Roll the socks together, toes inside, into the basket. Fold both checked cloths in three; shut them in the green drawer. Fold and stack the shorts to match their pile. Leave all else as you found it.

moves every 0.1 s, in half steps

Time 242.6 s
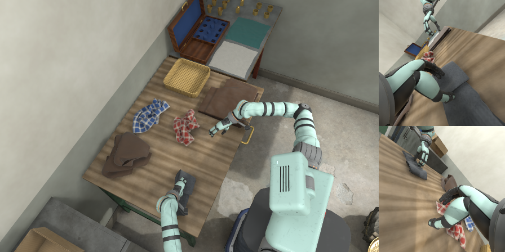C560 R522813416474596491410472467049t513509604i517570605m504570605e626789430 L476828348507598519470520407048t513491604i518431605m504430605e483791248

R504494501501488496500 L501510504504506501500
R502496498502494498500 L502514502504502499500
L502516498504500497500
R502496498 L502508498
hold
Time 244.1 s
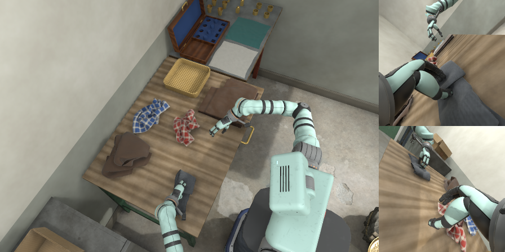C560 R523813416476596490411474462049t513509604i517570605m504570605e625788430 L476833348512593536469538413028t513481604i518441605m504440605e488800245

L501500496509500496500t500496500i500504500m500504500
L502500498509500496500t500496500i500503500m500504500
L502500498509500496500t500496500i500504500m500504500
L502502498509500496500t500496500i500504500m500504500
L500502498512500498500t500497500m500504500
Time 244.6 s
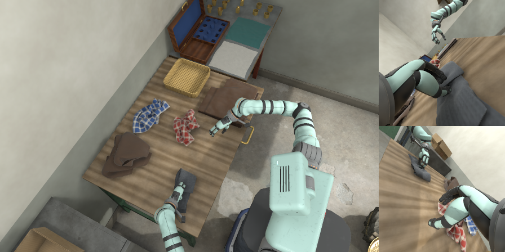C560 R523813416476596490411474462049t513509604i517570605m504570605e625788430 L476833348516589544470546417016t513475604i518446605m504446605e491805244

L502500500512500498500t500497500i500504500m500504500
L502500500510500498500t500497500i500504500m500504500
L502500502509500496500t500497500i500504500m500504500
L503498504509500496500t500497500i500504500m500505500
Lt500497500i500504500m500505500
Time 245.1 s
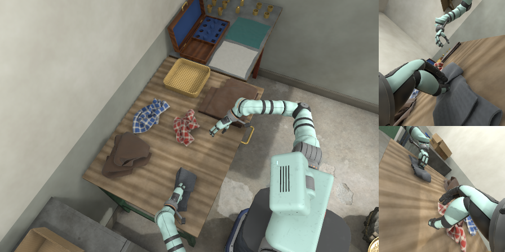C560 R523813416476596490411474462049t513509604i517570605m504570605e625788430 L476833349519583552472555421005t513470604i518452605m504452605e494809245

Lt500497500i500504500m500505500
Lt500497500i500505500m500505500
Lt500496500i500505500m500506500
Lt500495500i500506499m500506499
Lt500494500i500507498m500506499
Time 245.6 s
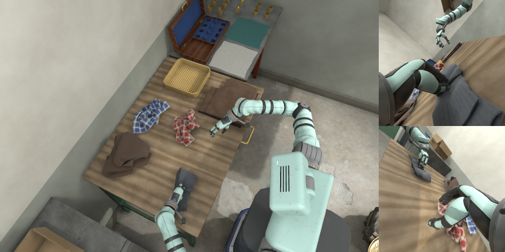C560 R523813416476596490411474462049t513509604i517570605m504570605e625788430 L476833349519583552472556422000t513469605i518456606m504457607e494809245

Lt500495499i500503499m500503498
Lt501484494i499510496m500508496
Lt503472487i497518491m501512493
Lt504463479i496524486m502515491
Li496523487
